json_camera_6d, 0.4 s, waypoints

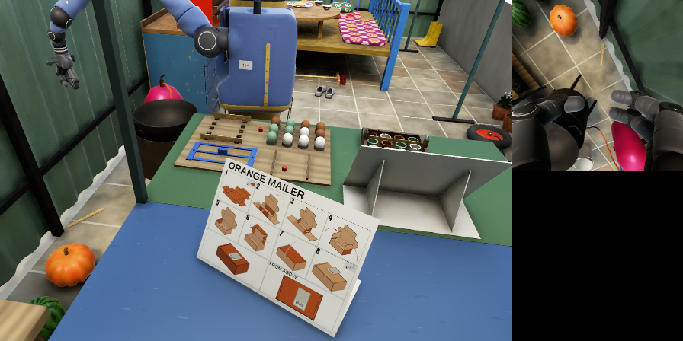R -956 -435 1803, -3 81 58, -75 -41 52, 38, tips 0 -31 159, 15 29 160, -15 29 160. Base. Camera 1604, 3 -81 -59
{"arm": {"position": [-0.956, -0.435, 1.803], "rotation": [-0.659, 0.421, -0.624, -0.752, -0.407, 0.520], "gripper": 0.038, "thumb": [0.000, -0.031, 0.159], "index": [0.015, 0.029, 0.160], "middle": [-0.015, 0.029, 0.160]}, "base": [0.000, 0.000, 0.000]}

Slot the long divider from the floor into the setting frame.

{"arm": {"position": [-0.959, -0.351, 1.864], "rotation": [-0.659, 0.421, -0.624, -0.752, -0.407, 0.519], "gripper": 0.039, "thumb": [0.000, -0.031, 0.158], "index": [0.015, 0.029, 0.160], "middle": [-0.015, 0.029, 0.160]}, "base": [0.000, 0.000, 0.000]}
